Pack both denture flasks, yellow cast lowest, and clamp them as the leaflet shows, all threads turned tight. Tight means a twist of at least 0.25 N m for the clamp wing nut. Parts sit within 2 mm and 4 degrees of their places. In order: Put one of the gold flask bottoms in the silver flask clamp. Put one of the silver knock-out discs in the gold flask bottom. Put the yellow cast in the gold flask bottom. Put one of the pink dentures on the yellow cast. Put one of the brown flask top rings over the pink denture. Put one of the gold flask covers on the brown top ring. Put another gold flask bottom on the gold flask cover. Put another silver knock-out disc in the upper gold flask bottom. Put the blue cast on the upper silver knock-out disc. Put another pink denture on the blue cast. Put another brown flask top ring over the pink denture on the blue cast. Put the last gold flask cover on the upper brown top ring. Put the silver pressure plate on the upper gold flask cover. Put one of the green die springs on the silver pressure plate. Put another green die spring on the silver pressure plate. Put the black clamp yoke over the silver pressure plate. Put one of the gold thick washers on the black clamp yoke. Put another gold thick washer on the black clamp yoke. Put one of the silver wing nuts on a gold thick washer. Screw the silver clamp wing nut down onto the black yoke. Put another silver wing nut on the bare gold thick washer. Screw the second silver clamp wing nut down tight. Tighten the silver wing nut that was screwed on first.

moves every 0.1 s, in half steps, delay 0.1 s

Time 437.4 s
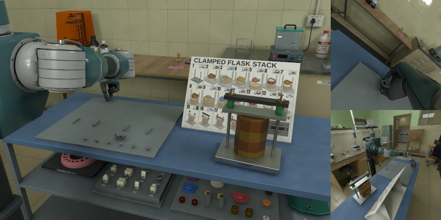C525 R424632581499600501529499596007t515534625i515568626m506543574r490540566l478539560e459565486

Rt500505500
Rt500503499i500496499
Rt500506497i500491498m500500499r500500499l501500499
Rt501510496i502487497m500500497r500500497l501500497
Rt501512496
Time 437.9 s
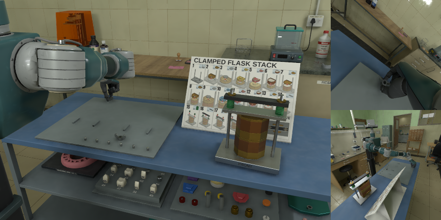C525 R424632581499600501529499596004t515536625i515567626m506543574r490540566l478539559e458565486

Rt501510497i502491498m500500497r500500497
Rt501511496i501490497m500500497r500500497l501500498
Ri501489497m500500497l501500498
Rt500508498i500493498m500500497r500500497l500500498
Rt500504499i500496499m500500497r500500497l500500498
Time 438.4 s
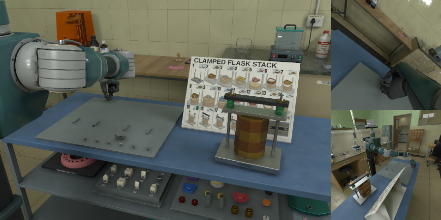C525 R424632581499600501529499596003t515537624i515566625m507544569r490540561l479539556e459565486

Rm500500497r500501498l500501498
Ri501495499m500501498
Rm500501500r499502500l500501500
hold
hold
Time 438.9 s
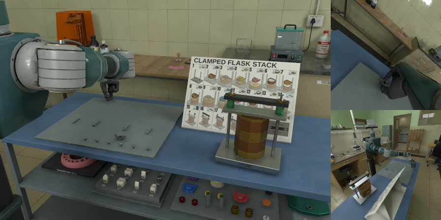C525 R424632581499600501529499596004t515537624i515566625m507544566r490541559l479540553e459565486

R499488497
R499476497
R498458499e504474506
R500446496498500499500
R512430484
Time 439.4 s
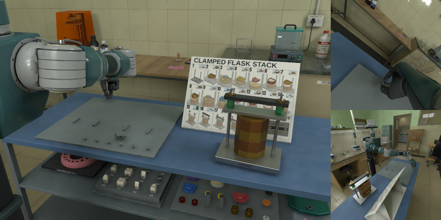C525 R425628581499600501530499596004t515537624i515566625m507545566r490542559l478541554e460562486

R532422469498500499500
R557430450t501505499
R573448435498502499500t501507498i500493498e601464459
R583460427t501508498i501492498m500500499r500501499l500500499e603470451
R583462427t501509497i501491498m500500498r500501498l500501498e597474444
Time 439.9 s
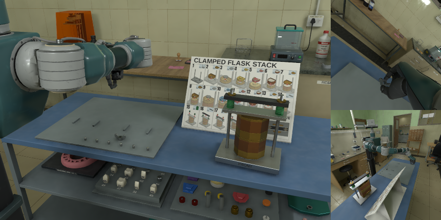C525 R434612572500600501530499595004t515537624i515566625m507545566r490542559l478541554e477553482

R582462426498502499500t501510497i501490498m500500497e592476437
R582462426t501511496i501489497r500501498
R582462426i502489497l500500499
R582462426499502502500
R582464426r500500499e570482418
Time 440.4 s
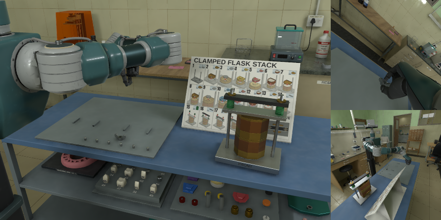C525 R455603554501600501531499595003t515537624i515566625m507545563r490543557l478542552e500547465

R583464427498502499500
R582462426498502499500
R580462425
R582460426
R581462428500502500500e537482403
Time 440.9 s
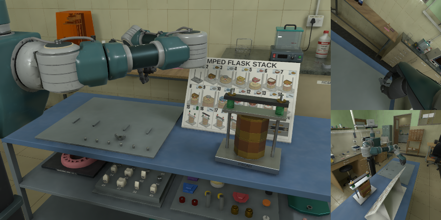C525 R476594535500600501533500594003t515537624i516565625m507544563r490543556l478541551e516543443

R581462428t501507498i500493498m500501499
R581462428498502499500t501504499i500496499m500500501r500500501l501500501
R581460428m500500502r500499502
R581462428497502501500m500499503l501499502
R579460427r500499502e509496402
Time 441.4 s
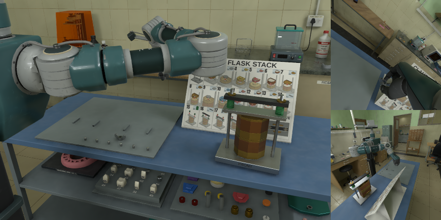C525 R497584517500600500534500594004t516537624i515566625m507545564r490543557l478541552e523541418

R580462425500502500500
R579462427500502500500
R581462428
R581462428500502500500
R582462426
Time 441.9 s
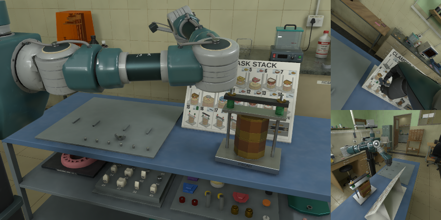C525 R518575499500600500535500594004t516537624i515566625m507544566r490542559l478540553e523541395

R582464426500502500500
R582468426
R582478426498502499500
R582484424
R585492423500502500500
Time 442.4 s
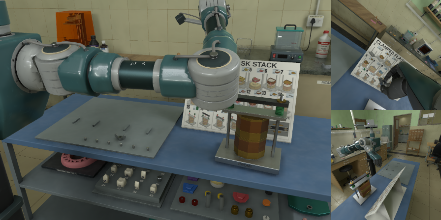C525 R539567480500600501537500593004t516537624i515566625m507544566r490542559l478540553e520544380

R585496423500502500500
R585498423
R583498422498502499500t500506498i501494498m500500501
R583498422t500505499i501495499
R583498422501502498500t500506498i501494498e494510493
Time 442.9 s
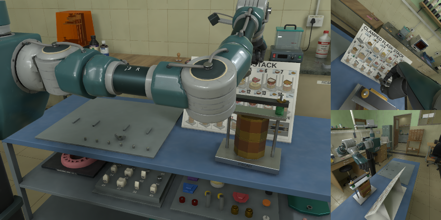C525 R562566461500600500538500592004t516537624i515566625m507544566r490542559l478540553e517546371

R583500422500502500500t500507498i501493499m500500499r500500499
R579502427500502500500t500508497i501491498m500501498r500501498l500501499
R559518446501502498500t500509497i501490498
R533532467t501510497i501489497m500501498r500501498l500501498
R511526485i502489497
